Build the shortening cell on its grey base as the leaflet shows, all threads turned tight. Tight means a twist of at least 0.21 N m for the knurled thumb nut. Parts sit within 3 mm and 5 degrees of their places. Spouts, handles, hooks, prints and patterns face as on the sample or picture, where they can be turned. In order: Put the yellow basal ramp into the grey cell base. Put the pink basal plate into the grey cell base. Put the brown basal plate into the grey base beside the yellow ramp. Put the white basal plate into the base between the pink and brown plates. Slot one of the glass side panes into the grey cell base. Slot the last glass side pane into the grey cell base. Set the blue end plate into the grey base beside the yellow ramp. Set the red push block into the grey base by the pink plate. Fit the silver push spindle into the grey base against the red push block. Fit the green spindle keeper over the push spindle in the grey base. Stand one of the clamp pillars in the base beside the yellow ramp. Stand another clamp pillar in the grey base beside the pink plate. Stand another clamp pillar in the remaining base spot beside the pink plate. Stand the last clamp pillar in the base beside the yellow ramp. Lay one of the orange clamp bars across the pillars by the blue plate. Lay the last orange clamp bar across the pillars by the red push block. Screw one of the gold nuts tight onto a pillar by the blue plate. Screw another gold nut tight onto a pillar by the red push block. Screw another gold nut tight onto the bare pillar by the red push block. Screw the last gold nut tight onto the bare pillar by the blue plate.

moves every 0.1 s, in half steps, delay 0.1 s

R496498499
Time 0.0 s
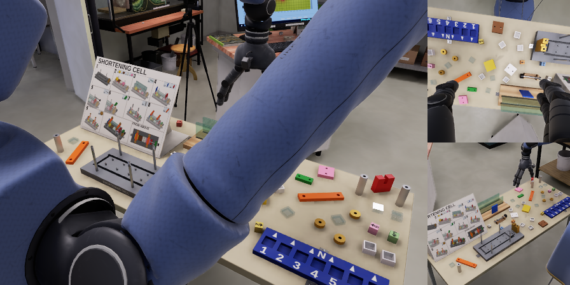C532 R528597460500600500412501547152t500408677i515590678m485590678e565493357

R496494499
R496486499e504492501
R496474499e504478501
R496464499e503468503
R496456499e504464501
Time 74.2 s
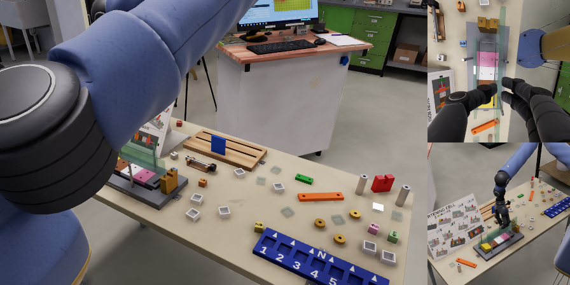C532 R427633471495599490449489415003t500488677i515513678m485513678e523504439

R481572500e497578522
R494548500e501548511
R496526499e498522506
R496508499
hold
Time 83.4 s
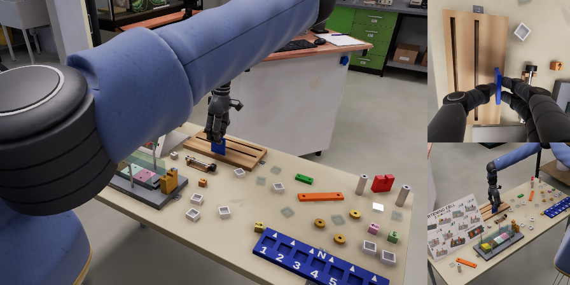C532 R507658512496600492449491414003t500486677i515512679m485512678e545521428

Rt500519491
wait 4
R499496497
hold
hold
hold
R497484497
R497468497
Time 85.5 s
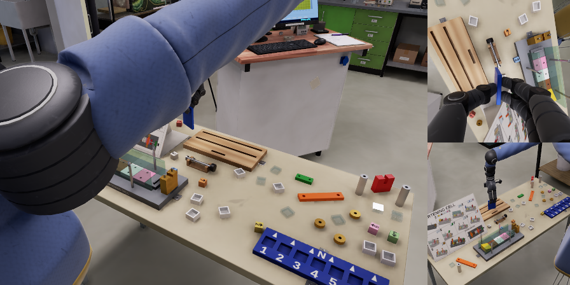C532 R476622508493600495417491445002t500487676i515511678m485512678e542505426

R367488480499556502500e450486536
R365492479499556502500e453508539
R370498479499554502500e452522543
R370500479499554502500e447526545
R369502481499554502500e439530549
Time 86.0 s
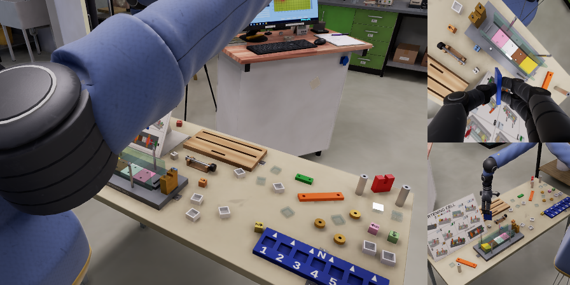C532 R440620503491600500401491494002t500487676i515511678m485512678e528504436

R367508480499554502500e433528549
R377518481499550502500e431532546
R390530481501546503500e435540543
R422538488502534501500
R448542491500522500500
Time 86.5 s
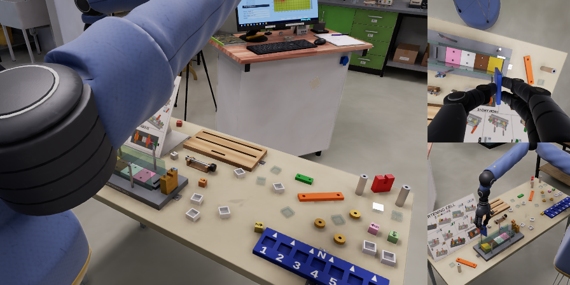C532 R406624498491600504410490542002t500487676i515511678m485512678e509511449

R474536495499512502500
R491524497
R499510497
hold
hold
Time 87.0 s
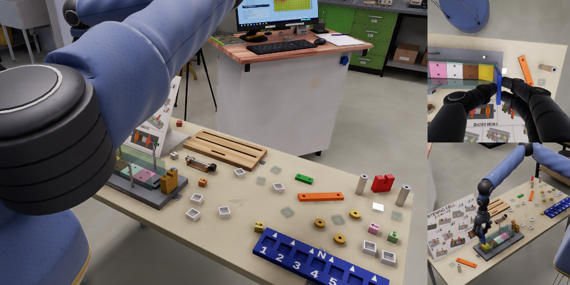C532 R400633497491600505415490551002t500487676i515511678m485512678e504518453

hold
R496498499
hold
hold
R498500499
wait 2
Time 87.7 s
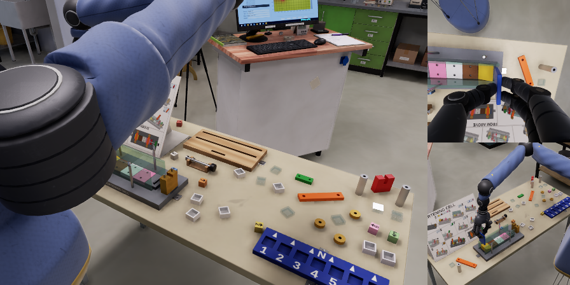C532 R400633497491599505415490551002t500487676i515511678m485512678e504518453

hold
R497502497500504500500
R497506497500506500500
R498510499
R498508499
R496508499
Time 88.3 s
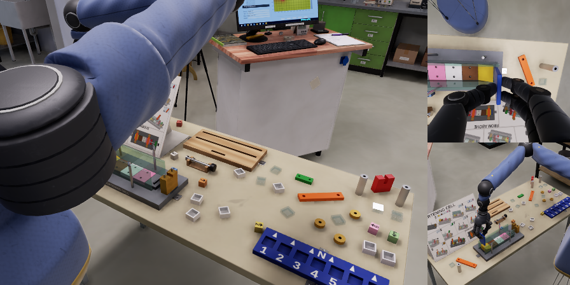C532 R400635497491599505416490553002t500487676i515511678m485512678e504520453

R496506499
hold
hold
hold
R499516497
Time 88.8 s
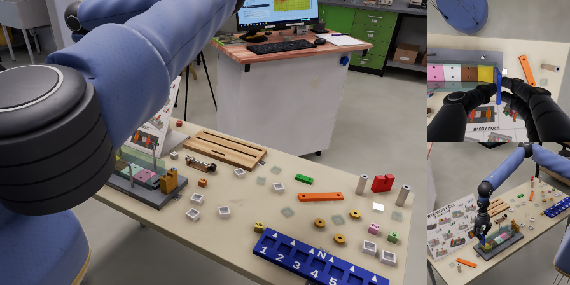C532 R399636497491599505416490553002t500487676i515511678m485512678e503521453

R499536497e496522505
R496554499e496534507
R498562499i500483493m500485493e493542508
R498556499
R499544497
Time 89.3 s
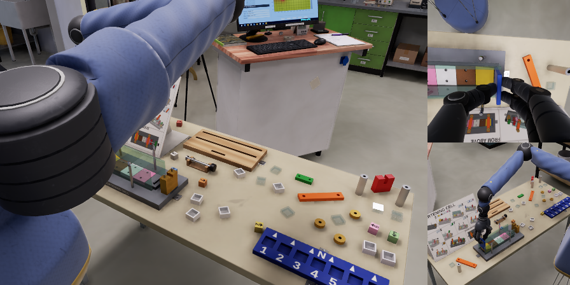C532 R400648497491600505416490553002t500487676i515511678m485512678e502528455

R497532497
R496520499
R496510499
hold
hold
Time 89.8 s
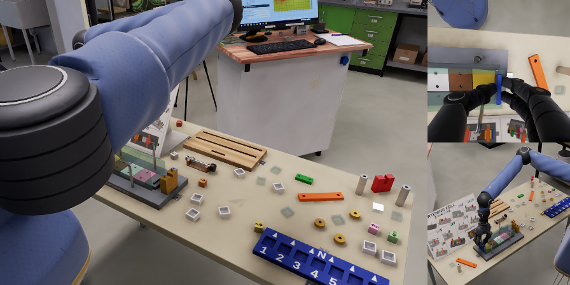C532 R400656497491599505416490553002t500487676i515511678m485512677e502534455

Rt500514494i500487495m500489495
Rt500505498i500496498m500496498
Rt500499500i500501500m500501500
Rt500498500i500502500m500502500
Rt500497500i500503500m500503500
Rt500496500i500504500m500504500
Rt500491499i500510499m500509500
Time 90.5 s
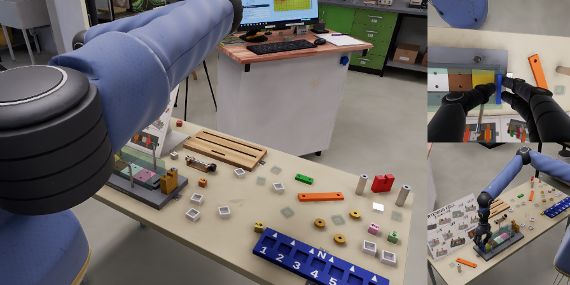C532 R399656497491599505416490553009t500483677i515514679m485515678e502534455

Rt500493499i500508499m500507500
Rt500496500
hold
hold
hold
R499488497t500491500i500509500m500509500
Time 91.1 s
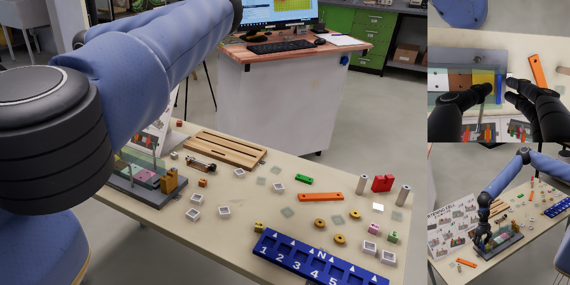C532 R399656497491599505416490553024t500476677i515523678m485523678e502534455

R503474497t500487500i500512500m500513500
R518456496500494500500i500511500
R539444492500488500500e539458479
R569442490500482500500m500502500e562450466
R594448486498476499500
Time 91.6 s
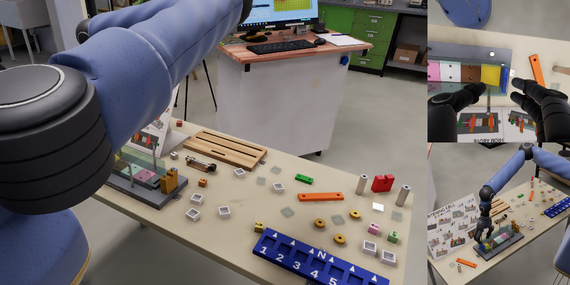C532 R404648496491599505414490549048t500464677i515534678m485535678e507527453

R611458483499470497500
R620470484499466497500e590470442
R622480483498466499500e589476437
R624486483499466497500e585480436
R624492483499466497500e579486436
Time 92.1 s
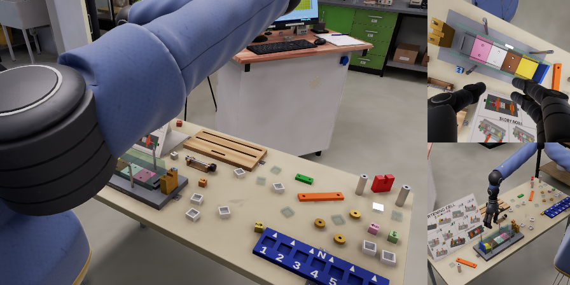C532 R439638492490600502402490520049t500463677i515535678m485535678e532517437

R625494481501466498500e576486431
R625494481501466498500e570488431
R625496481499468497500e562490435
R624498483499468497500e558492435
R624498483501466498500e554492434
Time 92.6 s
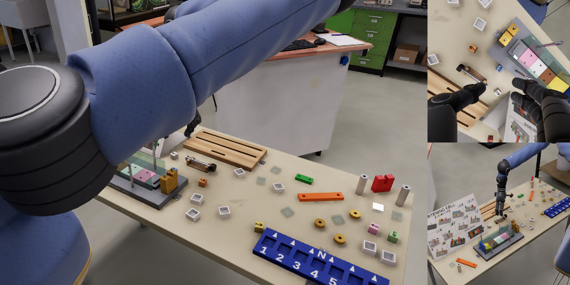C532 R471637487491600499401491491049t500463677i515535678m485535678e553513418

R624498483501466496500e549492436
R622496483501466496500e544494439
R622496483501466498500e539496441
R624496483501466498500e536498443
R625498481501466496500e530496449
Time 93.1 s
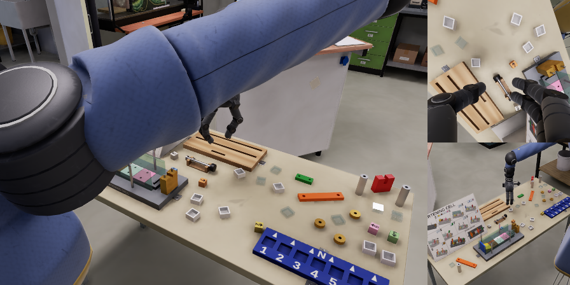C532 R510637482492600497411491456049t500463677i515535678m485535678e567510399

R627498482501466496500e528496450
R627496482501466496500e524498455
R622496483501466496500e519498462
R622498483501466496500e519502464
R624500483501466496500e522524465
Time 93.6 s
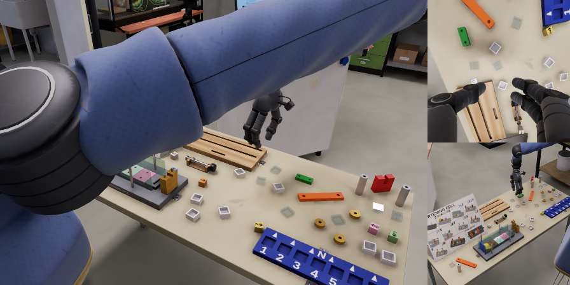C532 R545637478494600495429493429049t500463677i515535678m485535678e575508385

R627498482501466496500e521528469
R623500481501466498500e514516477
R622500483501466498500e507506486
R622500483501466496500e506508489
R624500483501466496500e510528491
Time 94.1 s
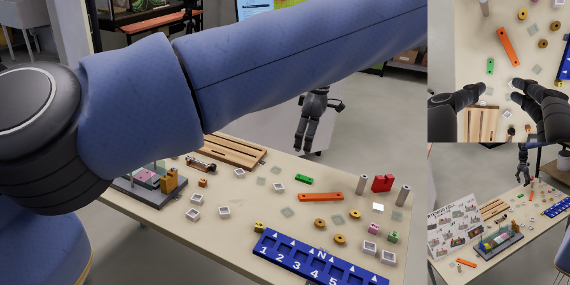C532 R581638473496600494456493410049t500463677i515535678m485535678e580512375

R626504484501466496500
R625508481501466496500
R626508484503466497500e502532513
R624512483503466497500e499536521
R622518483501466496500e494546536
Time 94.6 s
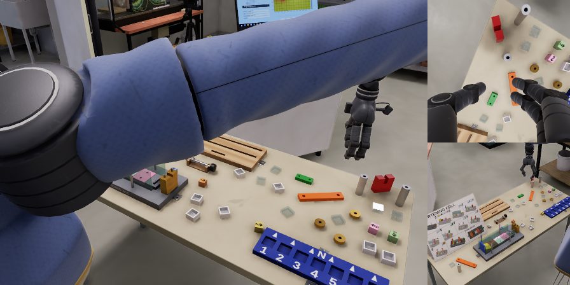C532 R617641468498600495487494401049t500463677i515535678m485535678e582518374

R613522486501470496500e490550543
R602532486501472496500e487558550
R577534490501478496500e485560550
R549538493501486496500e484558545
R522532497501492496500e489546532
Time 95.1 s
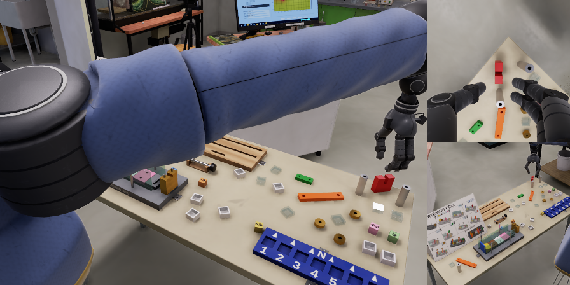C532 R645649465500600495513495401049t500463677i515535678m485535678e580529383

R504518499e493532521
R496508499
hold
hold
hold
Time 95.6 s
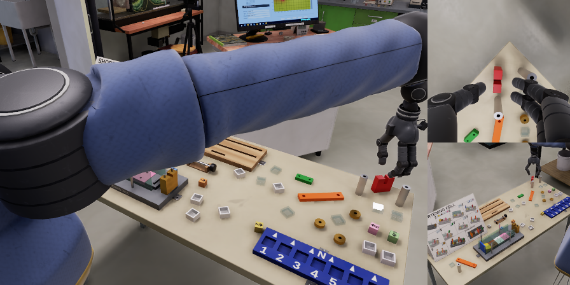C532 R647654465501600495515495401049t500463677i515535678m485535678e579534385

hold
hold
hold
R495494496
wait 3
R496514499500498500500t500508500i500492500m500492500
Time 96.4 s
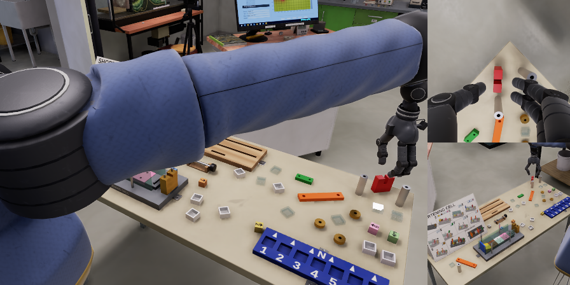C532 R647654465501600496515495401049t500463677i515535678m485535678e579534384

R497532497500496500500t500512500i500488500m500488500
R497542497t500512500i500488500m500488500
R497540497t500512500i500488500m500488500e490552524
R495532496t500501500i500499500m500499500e493548521
R496524494t500506498i500496499m500496499e490540518
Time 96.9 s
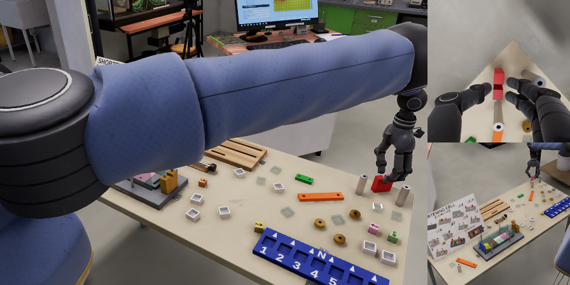C532 R647662465501600495517495402023t500476677i515522678m485522678e579540387

R495510496t500505500i500495500m500495500e493526521
Rt500504500i500495500m500496500
Rt500499500i500501500m500501500
Rt500505497i500497498m500496498
Rt500511495i500492497m500492497
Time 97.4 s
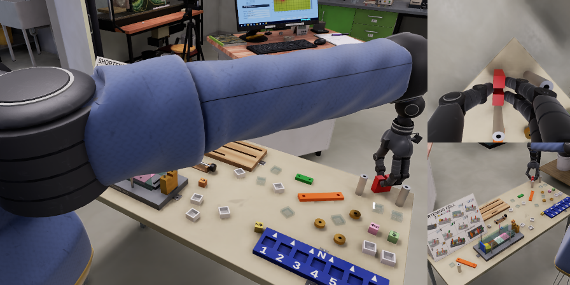C532 R646666465501600495517495402017t500480677i515519678m485520678e579543386

Rt500513494i500490496m500490496
R497492497t500512495
R497482497t500512496i500490497m500490497
R495468496m500490497
R491444497
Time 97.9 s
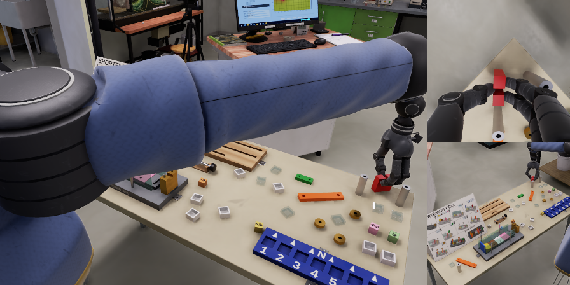C532 R647665465501600495517495402015t500481675i515518677m485519677e579542386

R482420498500498500500
R461402497500496500500
R442398497500494500500
R417412497499490502500
R394430500499486502500
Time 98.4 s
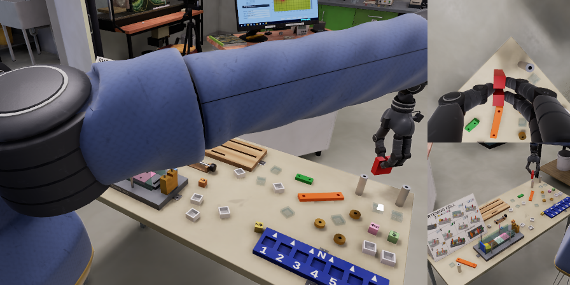C532 R639645465502600496519496402014t500481676i515518678m485519678e583529376

R378456498499484502500
R369476500497484501500e505486479
R365488500497484501500e502490488
R363494500499484504500e501492492
R363498498499482504500
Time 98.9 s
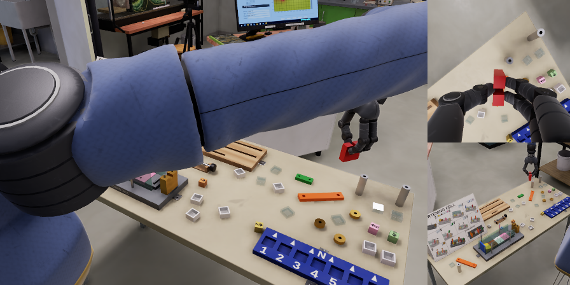C532 R608634465503600496533495406014t500481676i515518678m485519678e586521363

R367496499499482502500
R363498498499484502500
R363498500499484504500e492492523
R365498500499484504500e485470533
R365498500499484502500e483472538
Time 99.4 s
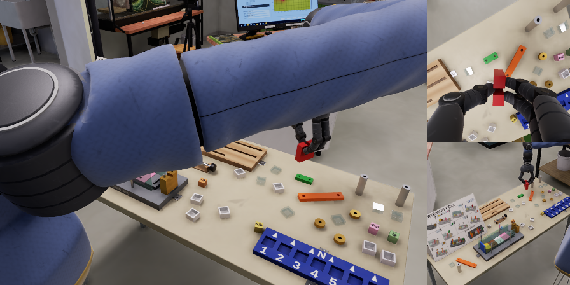C532 R572634464503600497548496412014t500481676i515518678m485519678e585519364

R363498500499482502500e481482544
R365498498499482504500e483494545
R365500498499484504500e477496555
R367500499499484502500e473492561
R365498500499482502500e469494566
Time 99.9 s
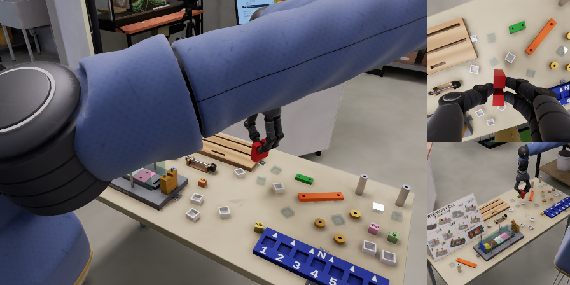C532 R536634464503600497561496421014t500481676i515518678m485519678e580512376

R365498500499482502500e466496569
R365500500499484502500e460498575
R363500498499484502500e455496577
R367500499499484502500e450496578
R367500499499484502500e446494579
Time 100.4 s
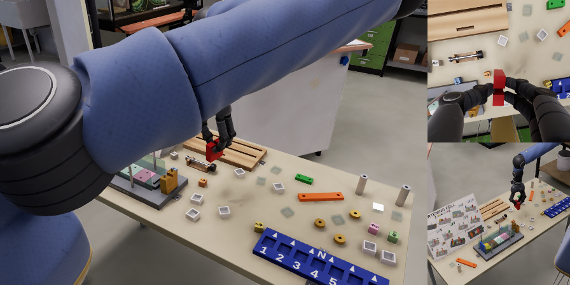C532 R499634464504600497573495432014t500481676i515518678m485519678e568509397

R367500499499484502500
R372502498499484502500
R382504500499484502500
R399504499501486503500e439504562
R425508498501490503500
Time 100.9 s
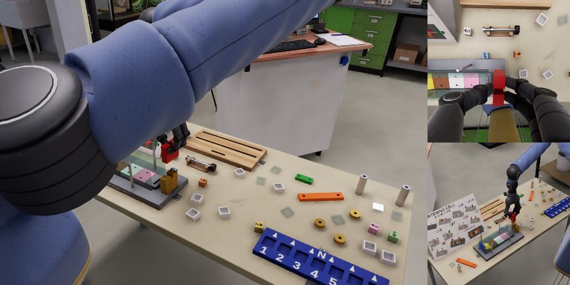C532 R465635465504600498583495444014t500481676i515518678m485519678e549508420

R452512498
R475514498500498500500
R490510499
R496504499
R498500499
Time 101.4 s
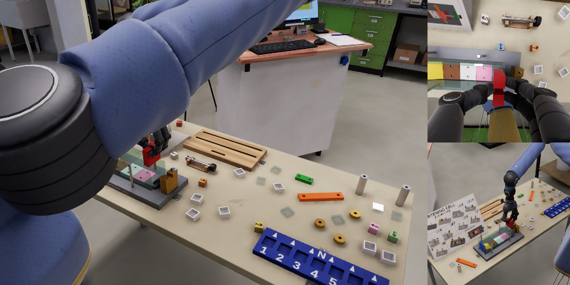C532 R453639464504600498586496449014t500481676i515518678m485519678e541510428

hold
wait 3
R499498497
hold
R499498497
hold
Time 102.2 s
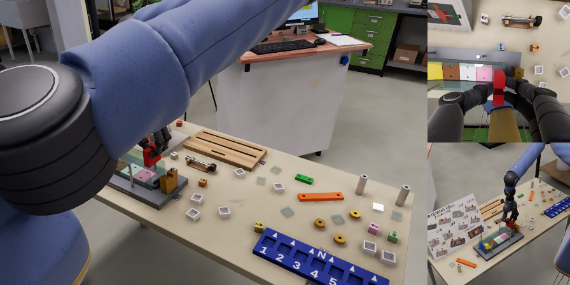C532 R453640464504600498586496449014t500481676i515518678m485519678e541510428

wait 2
R496502499500502500500
R496508499498504499500
R496510499
R498508499
R498506499
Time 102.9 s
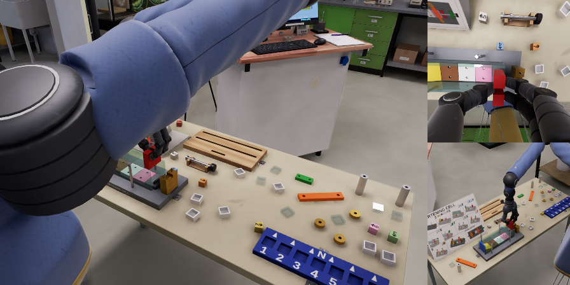C532 R453642464504600497585495447014t500481676i515518678m485519678e541512429

R496506499
hold
hold
hold
R498518499
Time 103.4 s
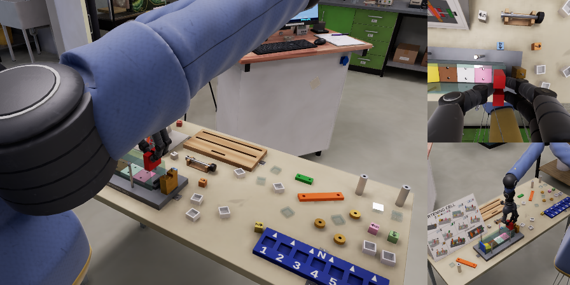C532 R453643464504600497585495447014t500481676i515518678m485519678e540513430

R498538499
R497548497e494530511
R496544499e497530509
R498536499e500530506
R498524499
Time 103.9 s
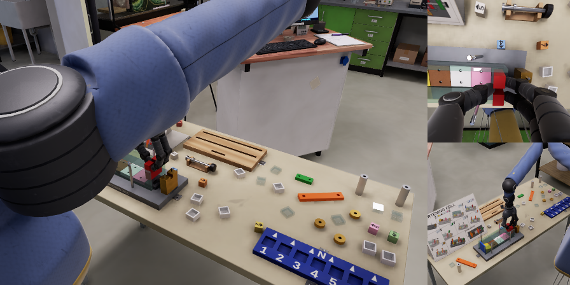C532 R453653464504600497585495447014t500481676i515518678m485519678e539519432

R497510497
hold
hold
R498498499
hold
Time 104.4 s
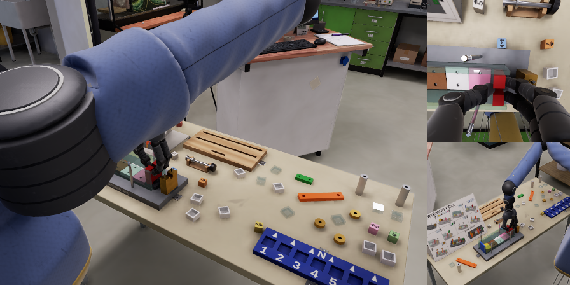C532 R453657464504600497585495447014t500481676i515518678m485519678e539522433

hold
Rt500506498i500495498m500495498
Rt500499500i500499500m500499500
Rt500499500i500502500m500502500
Rt500498500i500503500m500503500
Rt500497500i500504500m500504500
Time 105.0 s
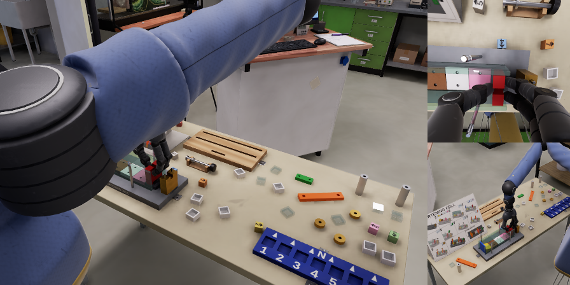C532 R453657464504600497585495447017t500479676i515519678m485520678e539522433

Rt500493500i500507500m500507500
Rt500493500
hold
Ri500502500
hold
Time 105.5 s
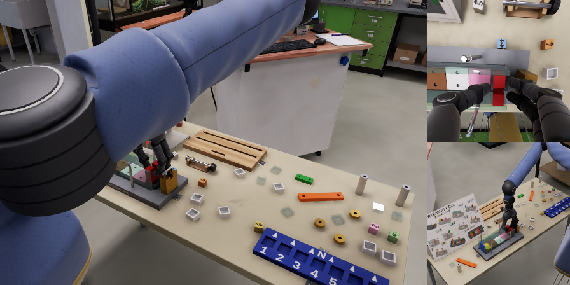C532 R453657464504600497585495447032t500472676i515527678m485527678e539522433

R497494497
R497486497
R498478499
R498474499
R496478499
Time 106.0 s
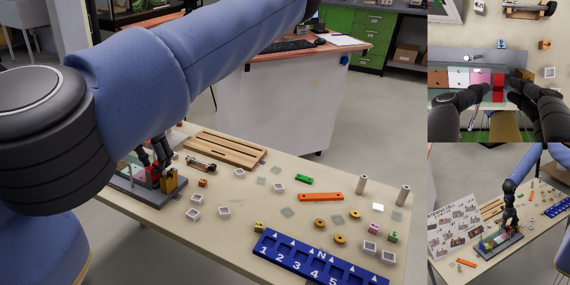C532 R453654464504600497585495447033t500472676i515527678m485528678e540520432

R496488499
hold
R498498499
hold
R498492499t500491500i500509500m500509500
R498482499t500482500i500517500m500517500
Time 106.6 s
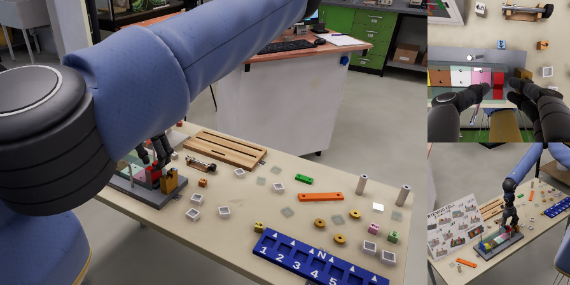C532 R453652464504600497585495447034t500471676i515527678m485528678e540519432

R503470503t500476500i500524500m500524500
R515456511t500473500i500527500m500527500
R532450524t500473500i500528500m500528500
R550454538502498501500t500474500i500528500m500528500e531472464
R560466548t500473500i500525500m500525500e533480465
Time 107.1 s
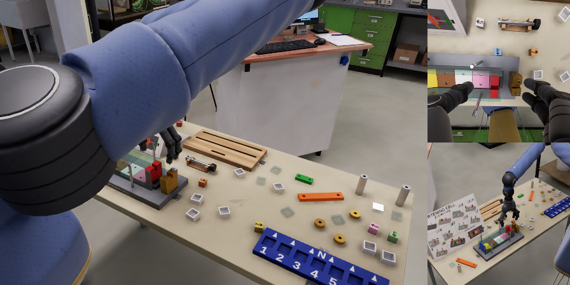C532 R458642468504600497585495447106t500435677i515563679m485564679e543513428

R563478551501500503500t500482500i500517499m500517499e530492468
R560490548i500510499m500510499
R555496544502498501500t500496500
R553506543t500498500
R562520549502498501500t500499500i500501500
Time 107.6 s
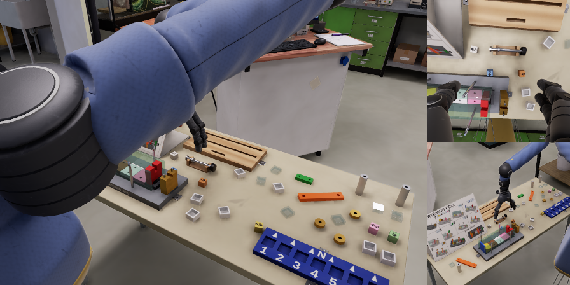C532 R475639482502600498586498449152t500412677i515586678m485586678e550510420

R562536549
R557556543504500501500e511536499
R540566531
R523564519
R506550506
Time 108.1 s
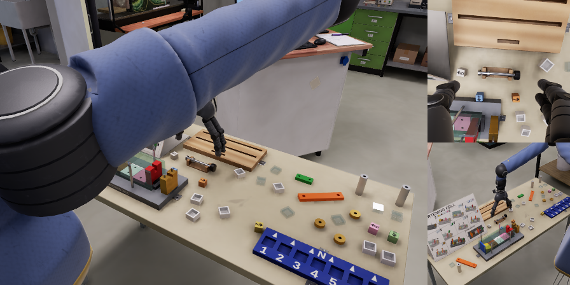C532 R490653494500600499586499449152t500411677i515587678m485586678e553518419

R499532502
R496514499
hold
hold
hold
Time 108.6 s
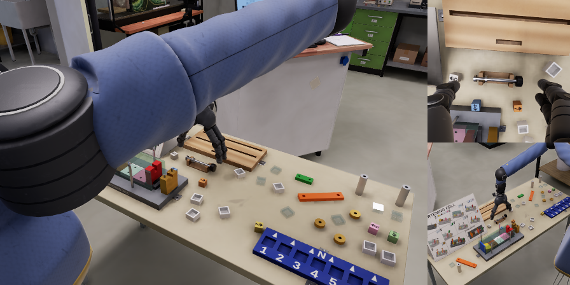C532 R491660494501600500586499449152t500411677i515587678m485586678e553523420

R498516499500502500500t500508500i500491500m500491500
R500536500500504500500t500512500i500488500m500487500
R501544498t500511500i500488500m500488500
R501540498t500508500i500489500m500488500
R498532499t500506500i500495500m500495500
